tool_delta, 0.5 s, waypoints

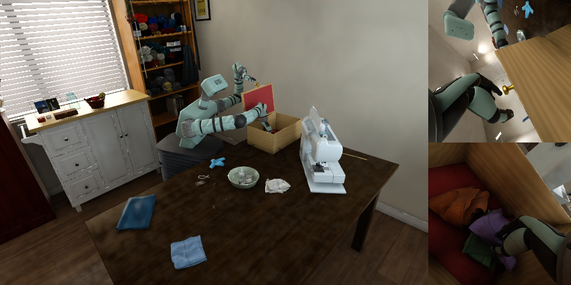R 302 777 1514, -23 94 25, 63 34 -69, 0, tips 13 32 105, 18 45 104, 2 43 105. L 255 433 1744, 82 37 -44, 43 11 90, 22, tips 13 -15 104, 13 -63 105, 5 -37 62. Base. Camera 845, -4 47 88, 100 8 0

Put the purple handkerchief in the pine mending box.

R501485517513498498500t502522490i498488495m501493497 L500500500500500500499t500500500i500500500m500500500 B500500500
